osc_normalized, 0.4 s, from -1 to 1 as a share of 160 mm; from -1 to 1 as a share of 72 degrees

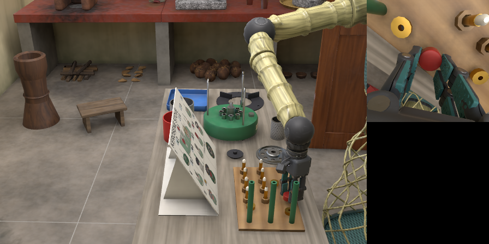R 605 296 44, 0 0 -100, 21 -98 0, 33. Camera 1159 1412 943, -16 -87 -47, -98 19 -2

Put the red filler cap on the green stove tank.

[-0.076, -0.239, 0.230, 0.004, 0.005, 0.047, 0.59]
